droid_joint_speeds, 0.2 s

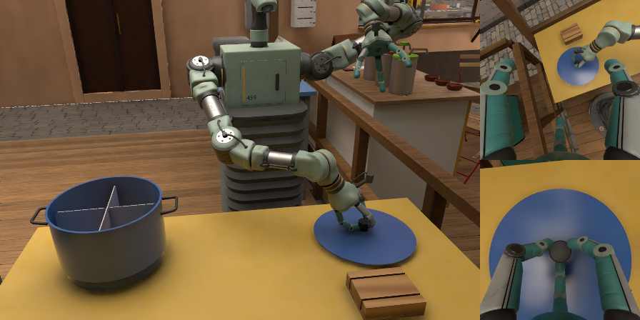R joints 63 -5 -76 60 -123 64 -102, 545 221 50, 9 61 -79, 80 -52 -31, 30, tips 0 -21 146, 19 11 146, -22 13 146. L joints 17 111 25 143 -102 83 -48, 354 320 434, 68 -8 -73, 2 -99 12, 142, tips 0 82 147, 71 -41 147, -71 -41 147. Torso joints 387. Base. Camera 1460 -255 694, -91 11 -41, 13 99 -3

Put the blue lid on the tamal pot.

[0.24, 0.21, 0.00, 0.51, -0.11, 0.24, 0.45, 0.90, 0.000, 0.000, 0.000, 0.000, 0.000, 0.000, 0.000, 0.000, 0.000, 0.01, 0.00, 0.00, 0.01, 0.00, 0.01, 0.00, 0.00, 0.000, 0.000, 0.000, 0.000, 0.000, 0.000, 0.000, 0.000, 0.000, 0.000, 0.000, 0.000, 0.00]
